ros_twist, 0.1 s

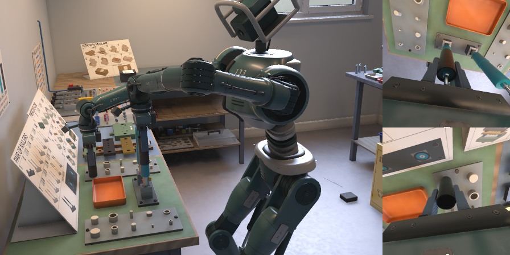R 641 -176 854, 0 -1 -100, 1 -100 1, 33. L 458 57 982, 0 0 -100, 1 -100 0, 33. Base. Camera 581 1391 1498, -20 -92 -33, -98 22 -3

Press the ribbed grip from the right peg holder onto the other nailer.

right_twist: {linear: {x: 0.000, y: 0.000, z: 0.000}, angular: {x: 0.00, y: 0.00, z: 0.00}}
right_gripper: {position: 0.000}
left_twist: {linear: {x: 0.001, y: 0.000, z: -0.028}, angular: {x: 0.00, y: 0.00, z: 0.00}}
left_gripper: {position: 0.000}
cmd_vel: {linear: {x: 0.000, y: 0.000}, angular: {z: 0.00}}
